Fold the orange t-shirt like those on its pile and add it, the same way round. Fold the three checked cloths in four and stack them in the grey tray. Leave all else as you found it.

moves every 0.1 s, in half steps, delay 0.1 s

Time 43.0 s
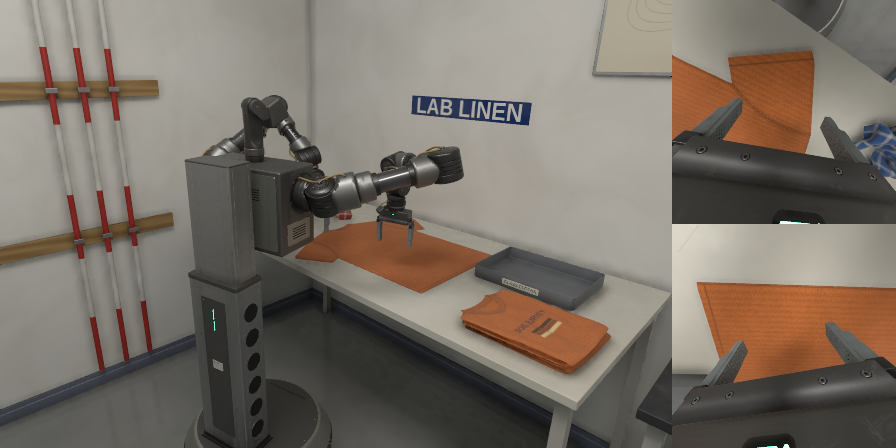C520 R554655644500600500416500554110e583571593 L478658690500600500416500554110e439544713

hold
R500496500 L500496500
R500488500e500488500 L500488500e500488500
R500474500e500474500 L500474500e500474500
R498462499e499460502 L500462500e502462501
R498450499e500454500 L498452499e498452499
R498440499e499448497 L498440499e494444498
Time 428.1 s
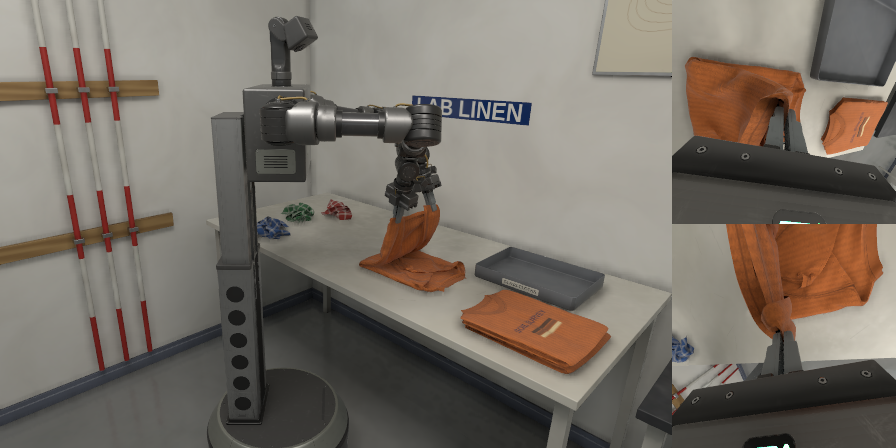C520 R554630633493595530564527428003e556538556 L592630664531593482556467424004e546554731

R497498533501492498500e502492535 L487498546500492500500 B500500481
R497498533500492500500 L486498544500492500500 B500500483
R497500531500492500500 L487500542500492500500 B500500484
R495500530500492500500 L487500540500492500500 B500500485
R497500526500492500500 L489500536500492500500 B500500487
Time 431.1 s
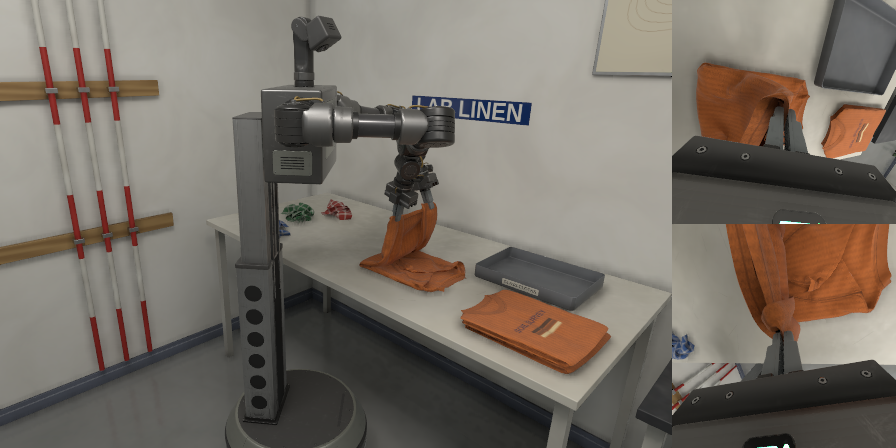C520 R554630637492595530567527431003e568539561 L591630670532593483559466426004e565553741

R487500500 L487500500 B506500500
R494500500 L492500499
R496498501
R496498501
hold
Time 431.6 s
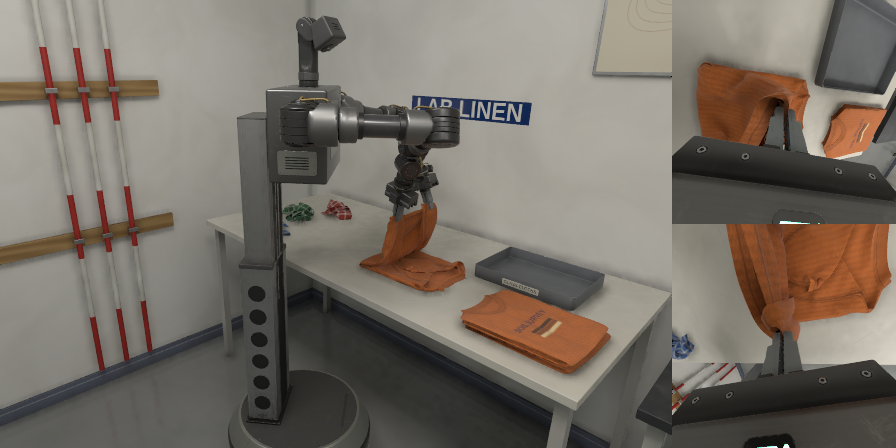C520 R554630637492595530567528431003e570540561 L591630670532593483559467426004e566553741

hold
hold
hold
hold
R501504496 L501504496502500501500
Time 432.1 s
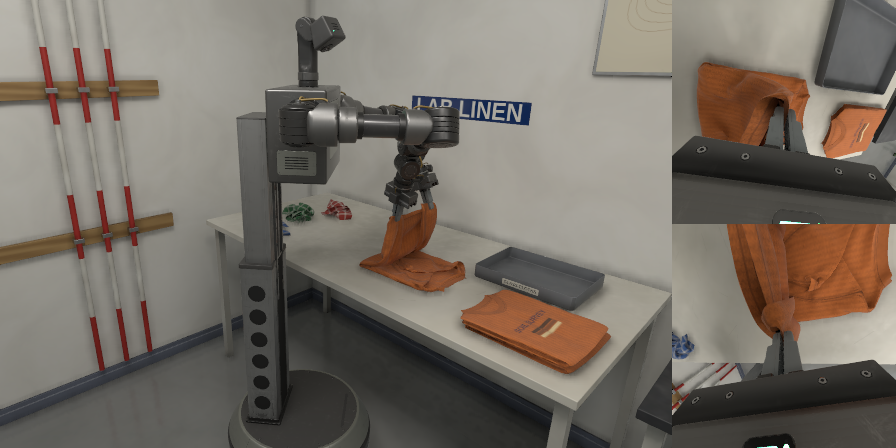C520 R554630637492595530567528431003e570540561 L591630670532593483559467426004e566553741

R507508492 L505508491504500501500e516492480
R516520485 L514520484509498505500e532484459
R523528477503500499500 L521528478512496507500e544476439
R528540470 L528538470516496510500e549482418
R531546467503498497500 L531544469519496511500e549492407
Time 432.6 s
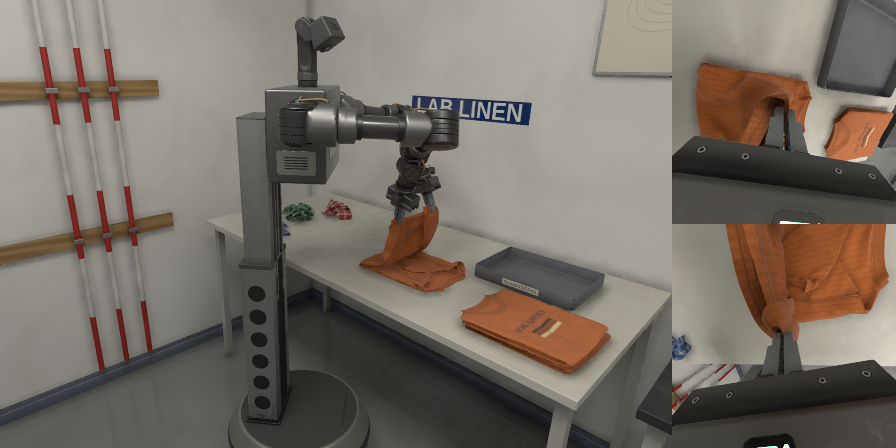C520 R557634634492595530567528431003e570543557 L594634667529595489561473426004e574550731

R531550467 L531550467521496512500e548494398
R531550469 L530550471522494510500e542500398
R530552471501500498500 L529550472520494509500e532508401
R527554472503500497500 L527552472519494511500e526510399
R527554472 L525554473519496513500e521510395
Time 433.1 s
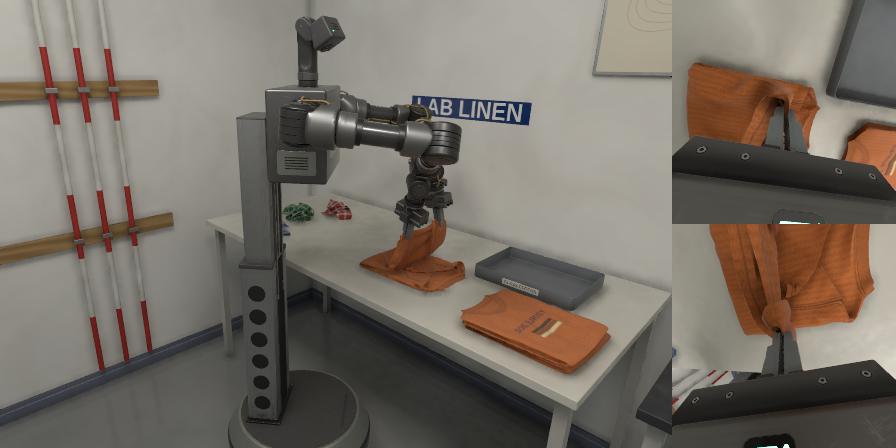C520 R564646627493595531568527432003e569551550 L601646660521598506566491425004e582551707

R526556471502500501500 L525556473518496515500
R523556472502500501500 L523556472518496515500
R522558474504500501500 L522558474516496514500
R522560476504500501500 L520560475516496514500
R520562475 L518562479516496514500
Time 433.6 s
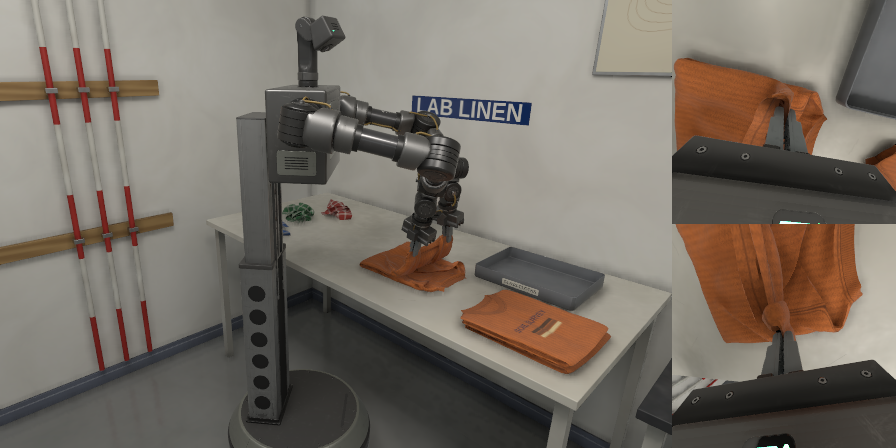C520 R570659620493594533568529432003e566561546 L607660654508597521568510427004e583559683

R518560479503498503500 L516560478515496512500
R516562480503498503500 L515562482514496509500
R514556484505500504500 L514558486511496506500
R510550489 L510550491507498505500
R507536492504500501500 L508536495
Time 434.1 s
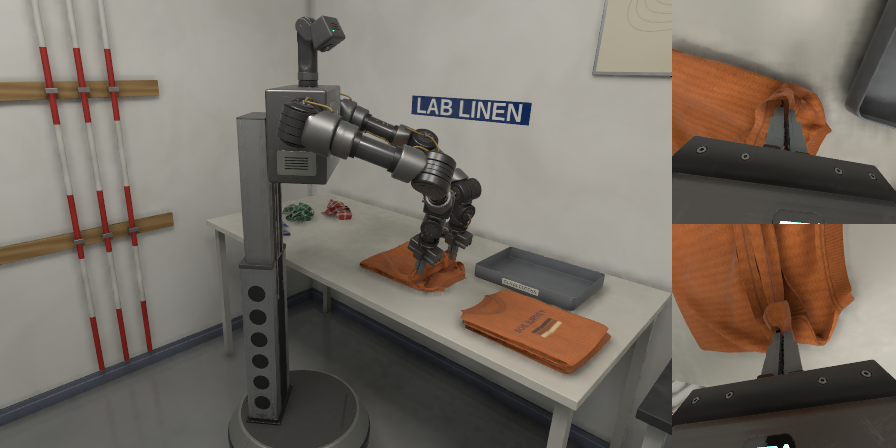C520 R573673616490593535568532434003e564569546 L610673649499595531569523431004e576571662

R504524495 L506524496502500501500
R501512498
R500504500
hold
hold
